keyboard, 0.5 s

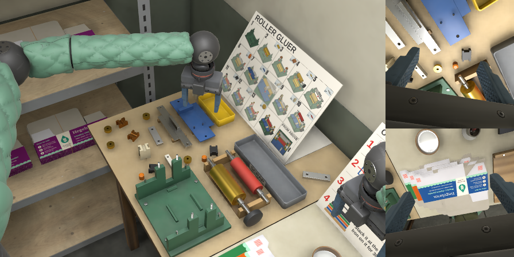R 335 800 476, 0 100 0, 49 0 -87, 110. L 37 952 999, 0 100 0, 96 0 -26, 84. Base. Camera 1103, 1 73 69, 100 -1 0

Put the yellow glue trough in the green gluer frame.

L> d54 f63 w82 q32
